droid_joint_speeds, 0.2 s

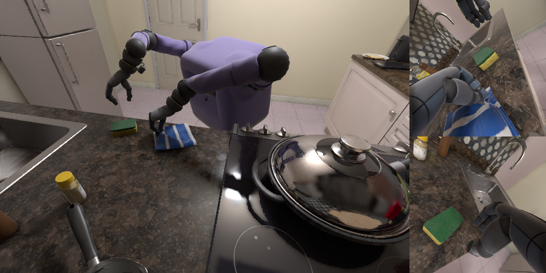R joints 122 1 -96 68 -105 84 -103, 641 19 88, -1 -1 -100, 99 -17 -1, 35, tips 17 15 106, 26 66 106, 7 66 106. L joints -40 138 48 120 58 -43 78, 568 174 -2, 14 -3 -99, -95 29 -14, 0, tips 17 -36 107, 26 -44 108, 7 -44 108. Torso joints 215. Camera 784 766 430, -48 -63 -61, -80 60 1

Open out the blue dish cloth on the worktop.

[0.01, 0.01, 0.00, 0.02, 0.00, 0.01, 0.02, 0.57, 0.000, 0.000, 0.000, 0.000, 0.000, 0.000, 0.000, 0.000, 0.000, 0.12, -0.08, 0.14, -0.28, 0.75, 0.12, -0.94, 1.00, 0.000, 0.000, 0.000, 0.000, 0.000, 0.000, 0.000, 0.000, 0.000, 0.001]
